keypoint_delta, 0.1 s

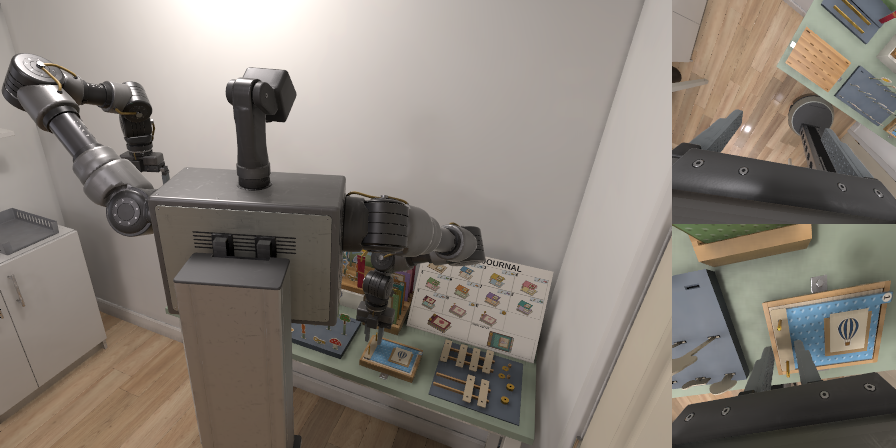R 146 933 1047, 0 100 0, 94 0 -35, 29. L -557 506 1193, 0 100 0, 100 0 -8, 110. Base. Camera 1797, 1 45 89, 100 -3 0

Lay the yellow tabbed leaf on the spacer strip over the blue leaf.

R503456509497500492502500509 L500500500 B500500500
